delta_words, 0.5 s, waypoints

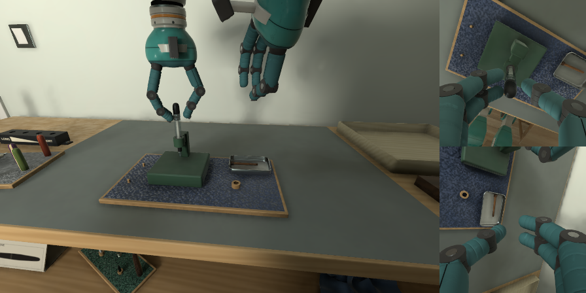R 58 42 342, -13 82 56, -16 -57 80, 14, tips 0 -17 146, 12 15 147, -12 15 146. L -87 100 385, 0 100 1, 95 0 31, 20, tips 0 19 145, 12 -18 147, -12 -18 146. Base. Head 8 25. Camera 1058, 0 42 91, 100 0 0

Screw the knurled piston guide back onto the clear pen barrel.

R right 0 open 1t500500500i500501500m500500500 L right 1 away 3 ccw 68 open 1t500500500i500500500m500500500 B500500500
